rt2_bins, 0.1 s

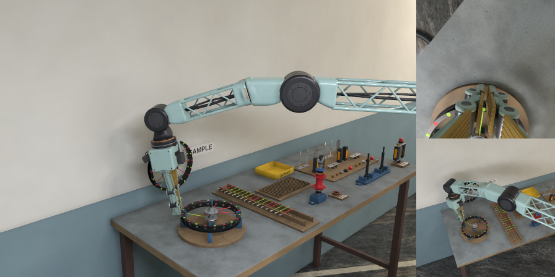R 1088 -26 75, -16 2 -99, -8 -100 -1, 5. Base. Camera 802 1319 733, 12 -95 -28, -99 -12 0

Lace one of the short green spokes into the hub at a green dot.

0 127 128 128 127 128 128 255 128 128 128
